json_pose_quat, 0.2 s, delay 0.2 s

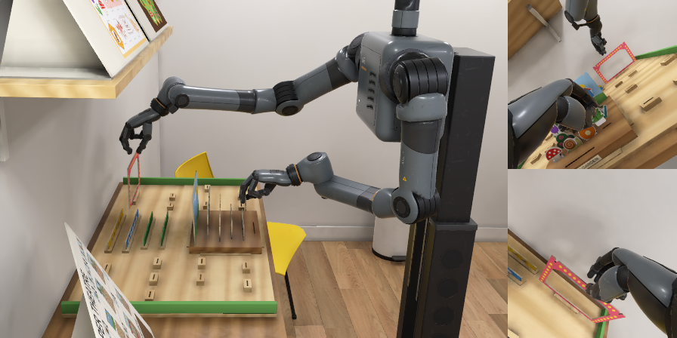R 769 -268 180, 8 2 -100, 99 11 8, 11, tips 18 43 122, 26 71 124, 6 71 125, -12 33 67. L 419 -102 82, 51 -2 -86, -86 4 -51, 0, tips 21 -58 114, 25 -68 125, 6 -66 128, -12 -33 68. Base. Camera 486 1488 704, -4 -95 -31, -100 4 3
{"right": {"position": [0.769, -0.268, 0.180], "rotation": [0.024, 0.665, 0.746, 0.032], "gripper": 0.011, "thumb": [0.018, 0.043, 0.122], "index": [0.026, 0.071, 0.124], "middle": [0.006, 0.071, 0.125], "ring": [-0.012, 0.033, 0.067]}, "left": {"position": [0.419, -0.102, 0.082], "rotation": [0.181, -0.667, 0.697, -0.190], "gripper": 0.000, "thumb": [0.021, -0.058, 0.114], "index": [0.025, -0.068, 0.125], "middle": [0.006, -0.066, 0.128], "ring": [-0.012, -0.033, 0.068]}, "base": [0.000, 0.000, 0.000]}

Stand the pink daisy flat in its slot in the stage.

{"right": {"position": [0.783, -0.277, 0.175], "rotation": [0.024, 0.665, 0.746, 0.028], "middle": [0.006, 0.070, 0.125], "ring": [-0.012, 0.033, 0.068]}, "left": {"thumb": [0.024, -0.074, 0.102], "index": [0.024, -0.056, 0.121], "middle": [0.006, -0.057, 0.125]}}
